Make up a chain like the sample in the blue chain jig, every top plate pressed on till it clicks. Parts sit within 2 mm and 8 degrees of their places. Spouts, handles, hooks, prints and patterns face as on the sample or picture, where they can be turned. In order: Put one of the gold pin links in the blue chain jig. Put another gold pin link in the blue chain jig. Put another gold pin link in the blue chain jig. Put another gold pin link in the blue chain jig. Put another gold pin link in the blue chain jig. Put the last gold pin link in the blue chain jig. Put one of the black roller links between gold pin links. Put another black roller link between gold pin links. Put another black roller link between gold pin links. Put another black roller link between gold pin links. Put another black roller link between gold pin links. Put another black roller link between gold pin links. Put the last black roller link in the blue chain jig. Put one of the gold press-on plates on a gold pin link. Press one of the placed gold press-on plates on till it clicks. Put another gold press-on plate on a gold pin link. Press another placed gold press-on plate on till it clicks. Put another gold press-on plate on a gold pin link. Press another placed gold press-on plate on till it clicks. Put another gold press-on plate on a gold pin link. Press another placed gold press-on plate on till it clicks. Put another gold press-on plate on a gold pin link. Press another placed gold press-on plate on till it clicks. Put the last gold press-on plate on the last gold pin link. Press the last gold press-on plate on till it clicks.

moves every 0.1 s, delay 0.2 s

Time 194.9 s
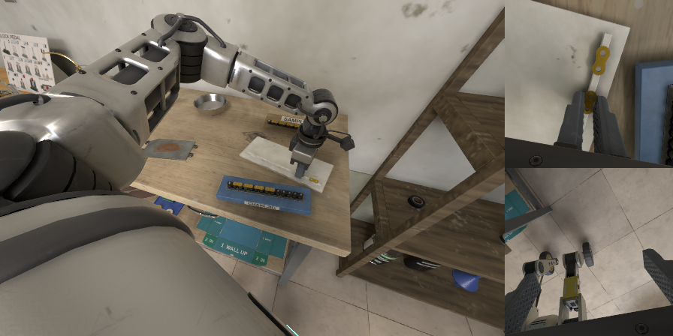C548 R606551252500600500578500438110e604488180 L535603338500600500448500414011e468523340 E539548

L500495500
L499488499
L496483495500496500500e495487499
L491482490500491500500
L483486481500489500500
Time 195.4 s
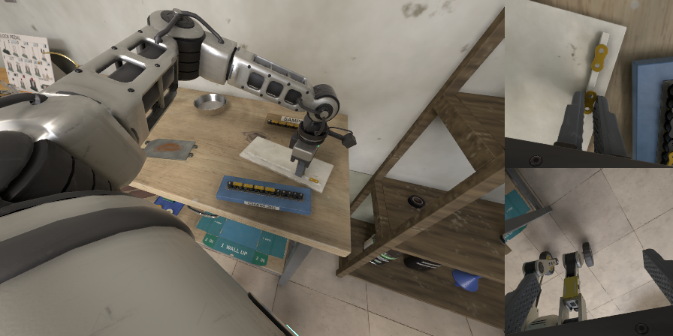C548 R606551252500600500578500438110e604488180 L535599337500600500449500414011e467521340 E539548

L475491472500487500500
L472497468500487500500
L473501469500487500500
L480503477499488500500
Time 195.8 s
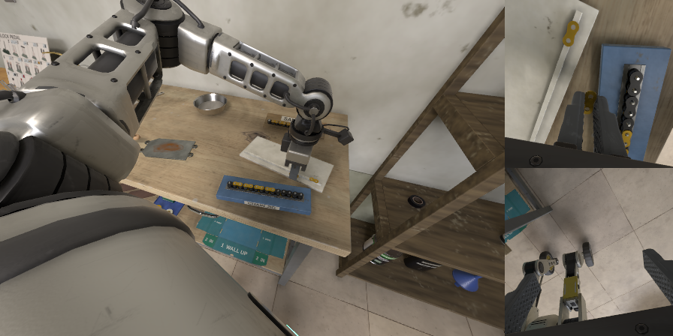C548 R606551252500600500578500438110e604488180 L526594327500600501465501406011e460516340 E539548

L488504486499490500500
L494505494500494501500
L498505498
hold
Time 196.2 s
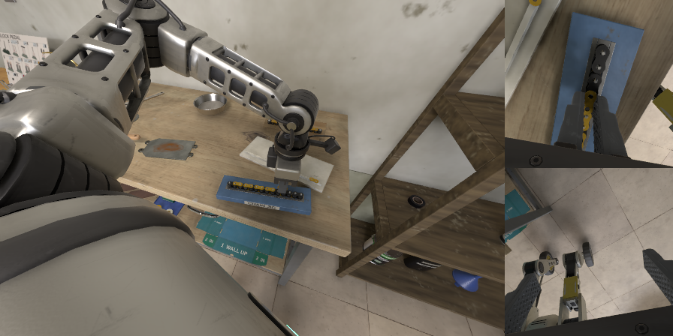C548 R606551252500600500578500438110e604488180 L519595319500600500481500402011e454516340 E539548

hold
hold
L501501501
L501502501
L500502500
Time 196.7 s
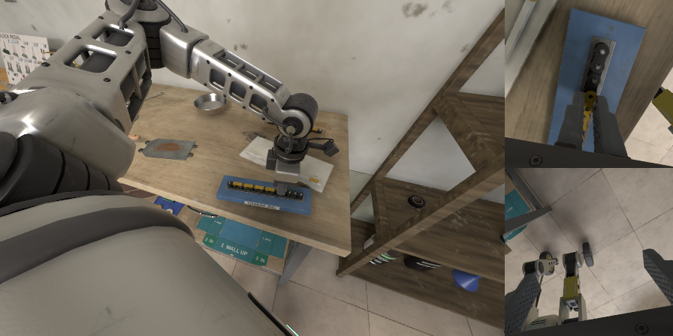C548 R606551252500600500578500438110e604488180 L518596318500600500482500402011e455516340 E539548

L500502500
L500502500
L500502500
L500502500
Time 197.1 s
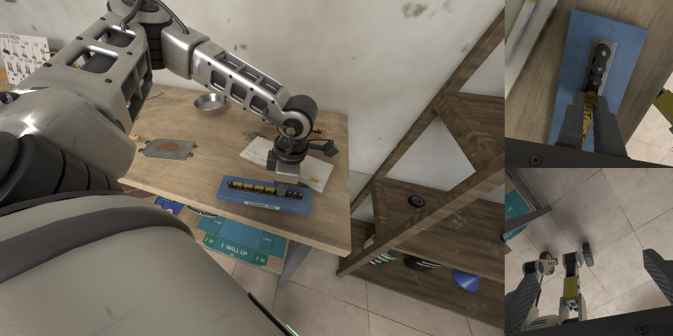C548 R606551252500600500578500438110e604488180 L519597319500600500482500402011e455517340 E539548

hold
hold
L500500500500500500510
L500500500500500500505
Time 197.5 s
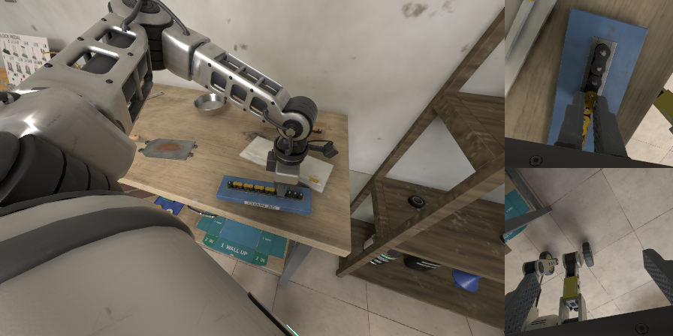C548 R606551252500600500578500438110e604488180 L518598319500600500481500402011e455517341 E539548

hold
hold
hold
L500498500
L500495500
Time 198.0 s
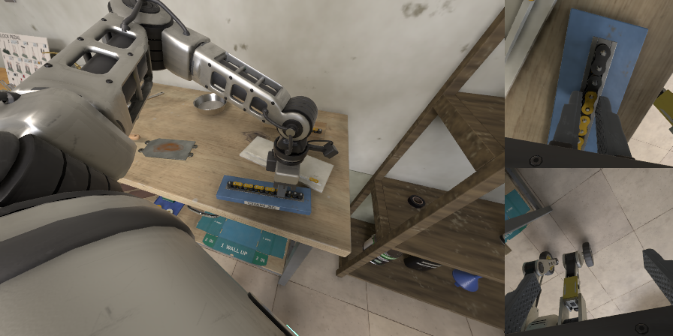C548 R606551252500600500578500438110e604488180 L518598319500600500481500402016e455517340 E539548

hold
hold
hold
L500500500500500500492
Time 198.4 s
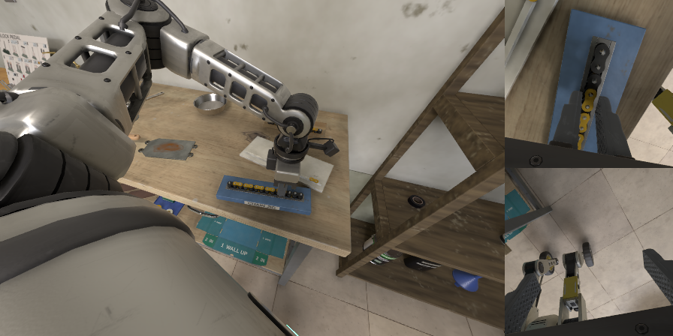C548 R606551252500600500578500438110e604488180 L518596318500600500481500402016e455517340 E539548

hold
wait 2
L500501500
L501503500
L501506500
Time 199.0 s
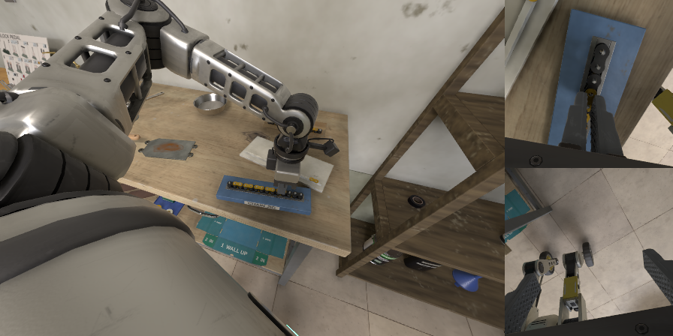C548 R606551252500600500578500438110e604488180 L518596318500600500481500402006e455517340 E539548

L500509500e501501501
L500513500e503503501
L500516500e502506502
L500518501499500500500e504508501
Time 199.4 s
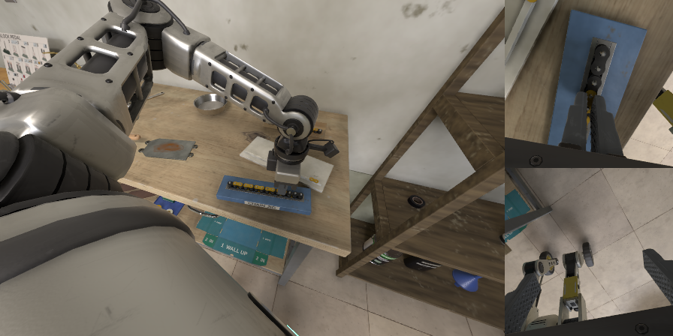C548 R606551252500600500578500438110e604488181 L519597319500600501481501402006e455517341 E539548

hold
hold
hold
L499507500
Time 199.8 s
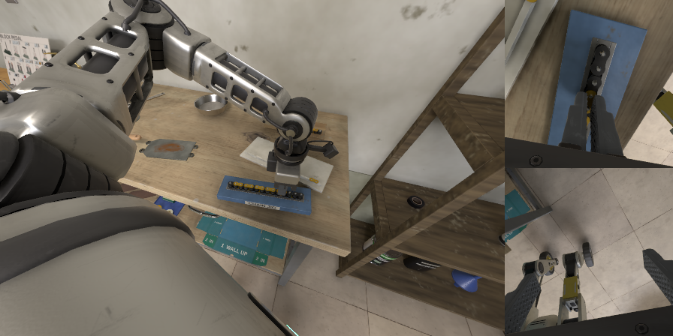C548 R606551252500600500578500438110e605488181 L519598319500600501481501402006e456517341 E539548

L501497501499501500516
L506492504500504500500
L514491507500509500500
L527496513500512500500
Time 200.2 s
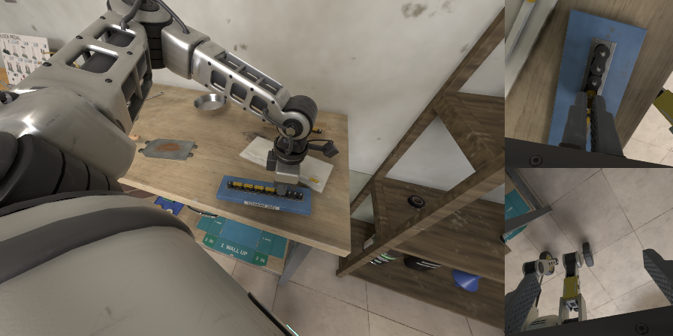C548 R606551252500600500578500438110e604488180 L519597318500600500481500402012e455516340 E539548

L539502520500513500500
L544507522500514500500
L542511521500514499500
L532510515500512499500
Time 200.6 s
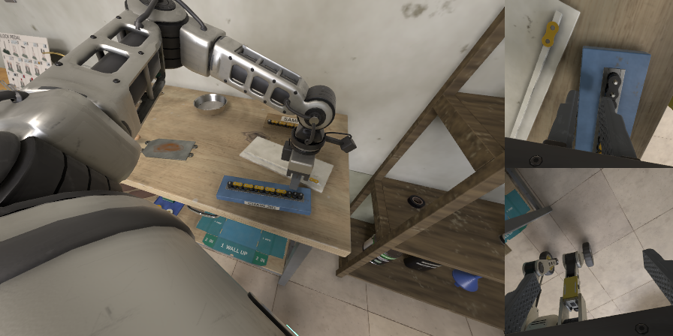C548 R606551252500600500578500438110e604488180 L530595324500600500465500406022e464517340 E539548

L519507510500510500500
L509503505501506500500
L503501501501502499500
L500500500
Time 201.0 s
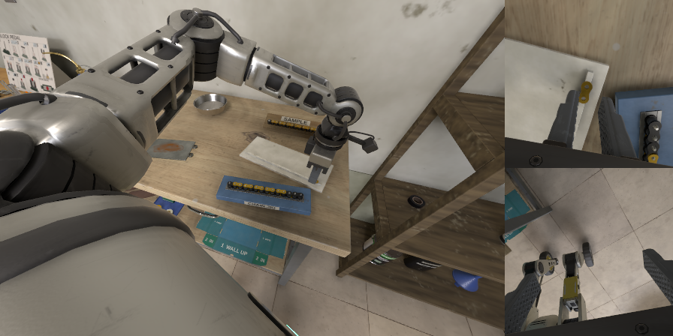C548 R606551252500600500578500438110e604488180 L544599331499600500448499414022e476521339 E539548

hold
L500500500500500500500
hold
L500503500
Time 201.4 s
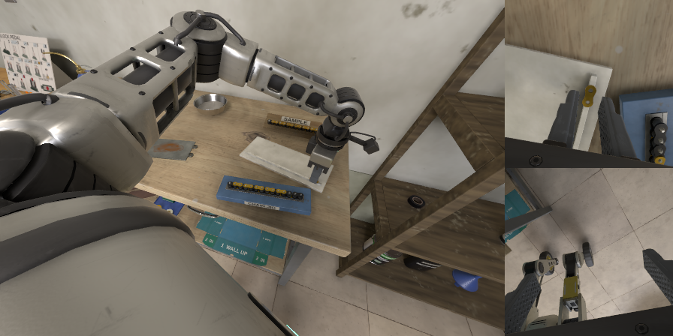C548 R606551252500600500578500438110e604488180 L545599332500600500447500415022e476522339 E539548

L500507500500498500500e503499499
L500509500e504500499
L500507501e501503500
L500505500
hold
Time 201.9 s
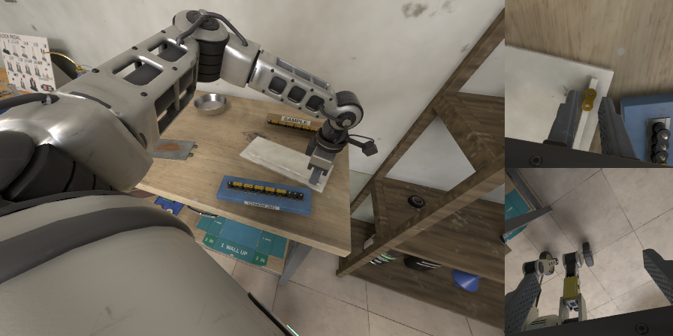C548 R606551252500600500578500438110e604488180 L545602332500600500448500415022e477522338 E539548

L500501500
L500500500500500500478
hold
hold
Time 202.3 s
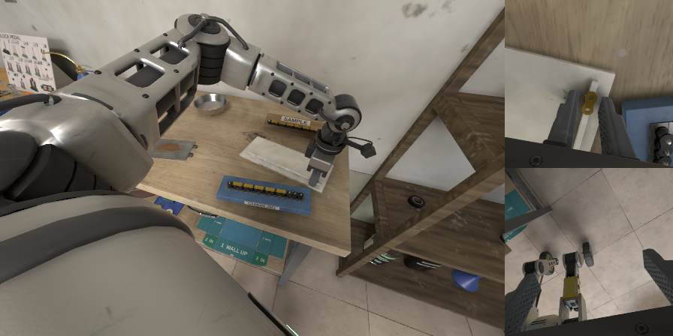C548 R606551252500600500578500438110e604488180 L545603332500600500448500415022e478522338 E539548

hold
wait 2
L500495500
L499488500500499500500
L495484497500495500500
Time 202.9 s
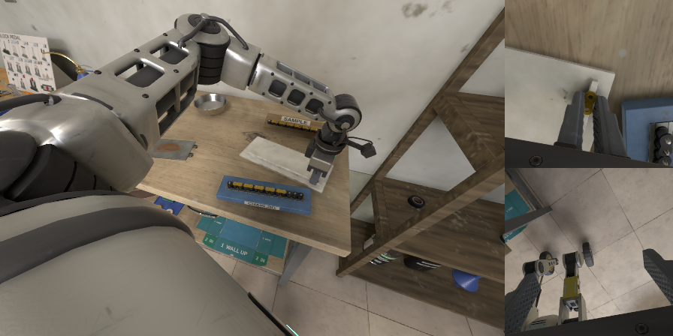C548 R606551252500600500578500438110e604488180 L545603332500600500448500415011e477522338 E539548

L490483492500492500500
L480486484500489500500
L472490478500487500500
L469496476499487500500
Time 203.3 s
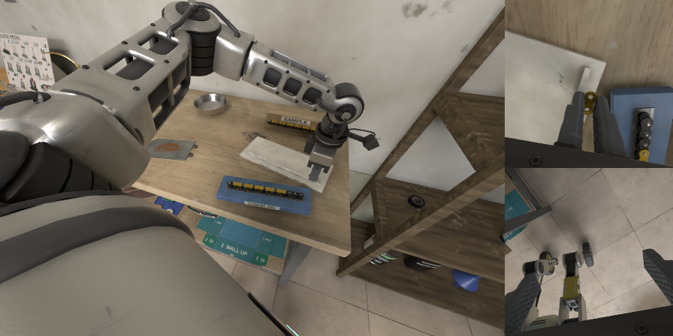C548 R606551252500600500578500438110e604488180 L541596329500600501456501410011e474519339 E539548

L470501477499488501500
L478504482500489501500
L486504489500490500500e493497500
L493504495500494500500
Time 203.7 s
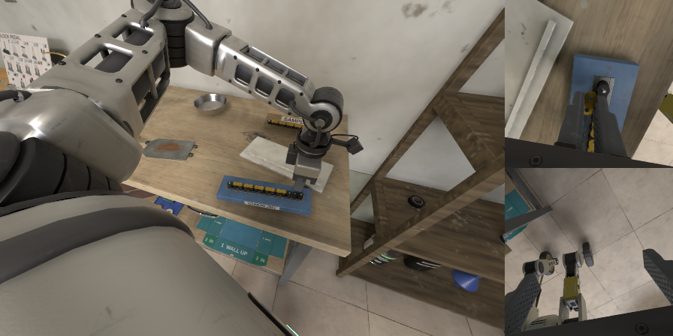C548 R606551252500600500578500438110e604488180 L528595319500600500474500404011e464516340 E539548

L498504499
L500504500
hold
hold
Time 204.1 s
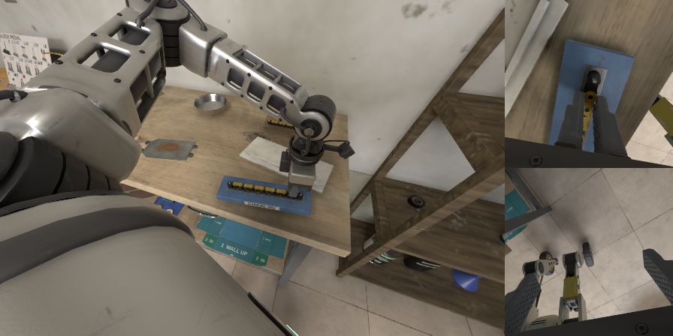C548 R606551252500600500578500438110e604488180 L526596317500600500481500402011e462515340 E539548

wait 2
L501501500
L501502500
L500502500
L500502500
L500502500
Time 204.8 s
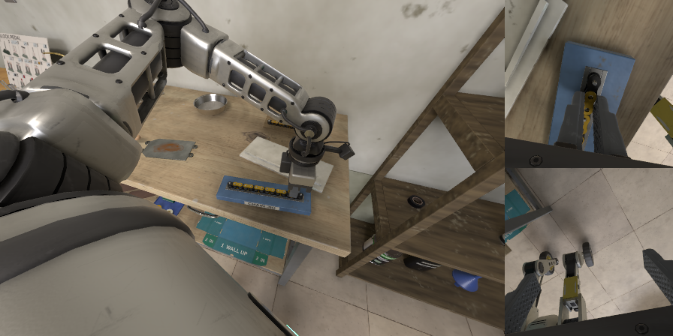C548 R606551252500600500578500438110e604488180 L526597317500600500481500402011e463516340 E539548

L500503500
hold
hold
L499500500
L499498500
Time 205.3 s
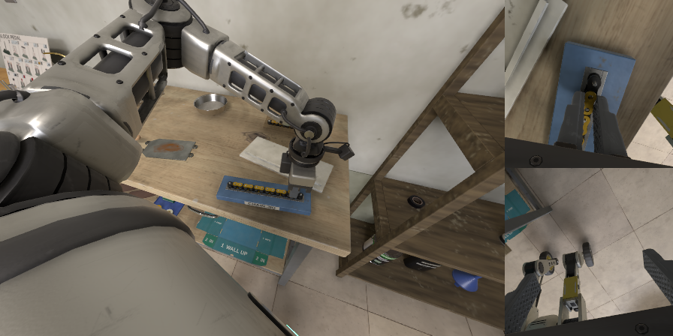C548 R606551252500600500578500438110e604488180 L526597317500600501481501402011e463516340 E539548

L500497500
hold
hold
hold
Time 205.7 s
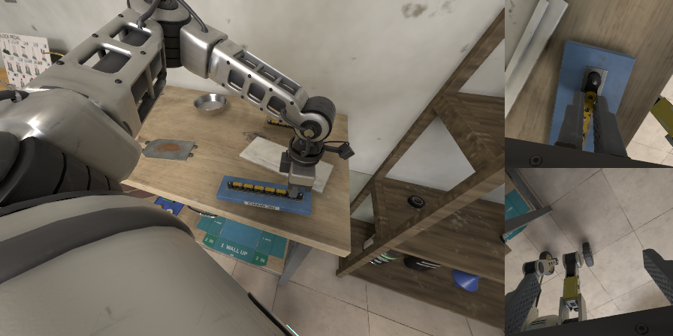C548 R606551252500600500578500438110e604488180 L526597317500600500481500402011e463516340 E539548

L500501501
L500502500
L500502500500499500500
L500502500
L500502500
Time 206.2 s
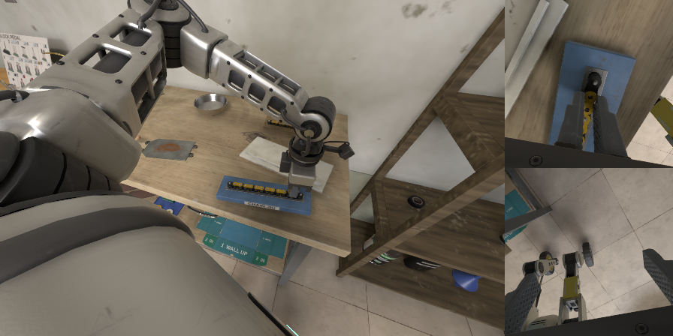C548 R606551252500600500578500438110e604488180 L526597317500600500481501402011e463516340 E539548

L500503500
hold
hold
hold
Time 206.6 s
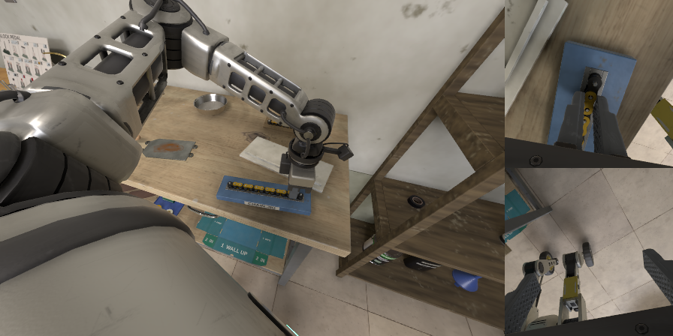C548 R606551252500600500578500438110e604488180 L526598317500600500481500402011e463517340 E539548

L500500501500500500510
L500500501500500500505
hold
hold
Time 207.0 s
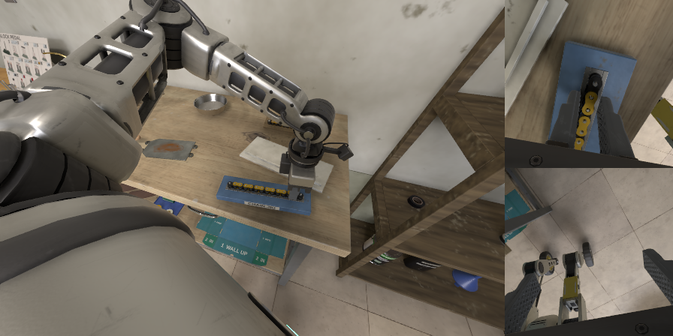C548 R606551252500600500578500438110e604488180 L526598317500600500481500402021e463517340 E539548

hold
L500497499
L500495500
hold
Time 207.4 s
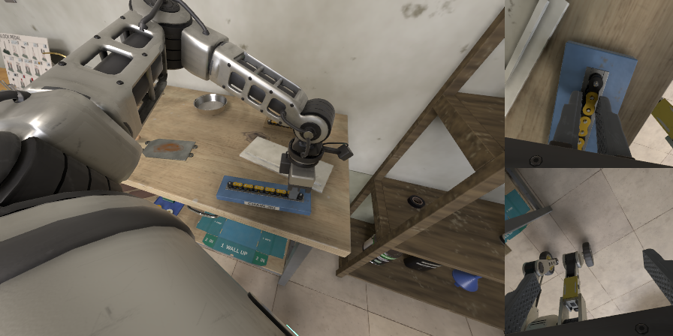C548 R606551252500600500578500438110e604488180 L526598317500600500481500402016e463517340 E539548

L500499500
hold
hold
L500500500500500500492
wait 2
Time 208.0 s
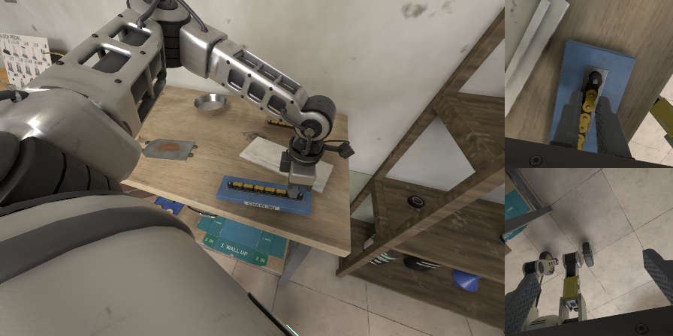C548 R606551252500600500578500438110e604488180 L526597317500600500482500402016e463516340 E539548

hold
L500501500
L500503500
L500505500
L500508500
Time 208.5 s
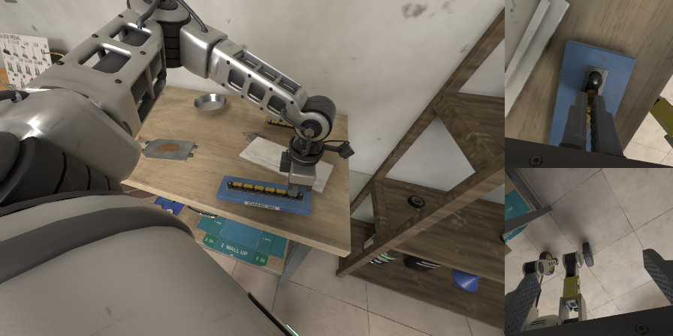C548 R606551252500600500578500438110e604488180 L526597317500600500482500402006e463516340 E539548

L499512500
L499516500
L499518500
L499519500
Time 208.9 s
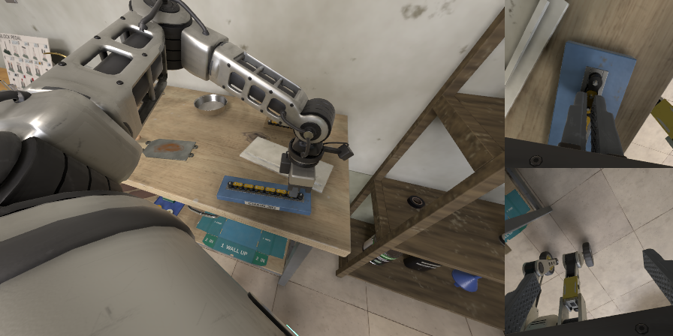C548 R606551252500600500578500438110e604488181 L526598318501600501481501402006e463517341 E539548

hold
hold
L499507500
L499494500499500501540
L499475500499500500540
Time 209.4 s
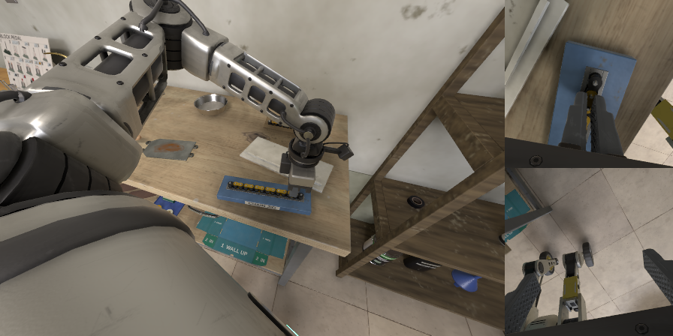C548 R606551252500600500578500438110e605488181 L526598318501600501481501402006e463517341 E539548

L499457500500500499540e491477495
L498455500500501500515
L498461500
L497468500
